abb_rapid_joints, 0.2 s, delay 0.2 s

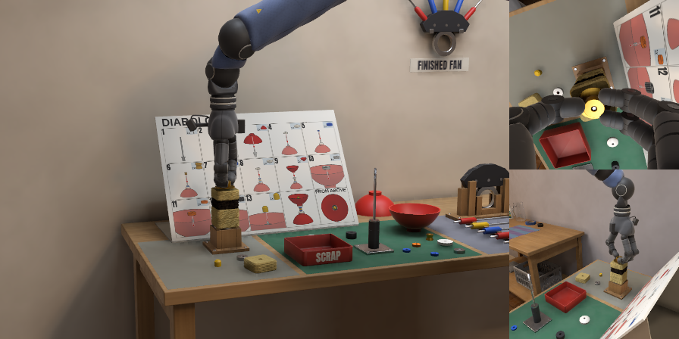R joints 117 -1 -146 71 -42 41 -140, 951 2 152, 0 -1 -100, 60 -80 1, 16, tips 0 -23 158, 15 14 160, -15 18 161. Torso joints 673. Camera -181 1271 487, 62 -76 -17, -77 -63 -1
MoveAbsJ [116.7,-1.1,-146.0,70.9,-41.8,41.3,-140.2], vmax, fine, tool0;
g_MoveTo 16.4;
Set_thumb [0.0,-22.7,158.5];
Set_index [15.2,14.3,160.1];
Set_middle [-15.2,18.1,160.7];
Set_torso [673.0];

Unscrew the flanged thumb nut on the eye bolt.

MoveAbsJ [113.0,2.6,-135.9,69.0,-54.7,35.8,-106.6], vmax, fine, tool0;
g_MoveTo 28.1;
Set_thumb [0.0,-27.6,158.5];
Set_index [15.2,24.8,160.0];
Set_middle [-15.2,24.9,160.0];
